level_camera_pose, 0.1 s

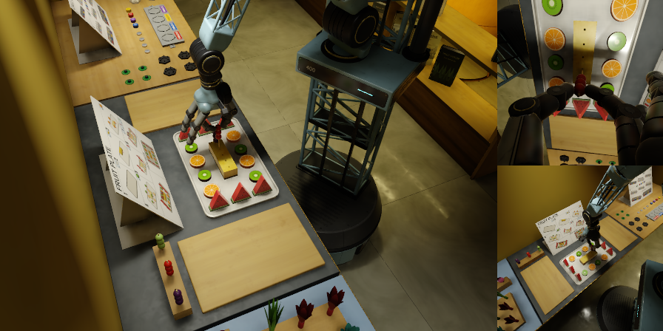R -101 961 1026, 5 100 5, -92 7 -39, 15, tips 0 -21 176, 30 105 171, 0 17 178, -30 105 171. Base. Camera 1129, 0 75 66, 100 0 0
R475740507505600505408507461015t500500500i500500500m500500500r500500500 B500500500

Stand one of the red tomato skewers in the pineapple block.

R475741507505600505408507461001t500503499m500494498
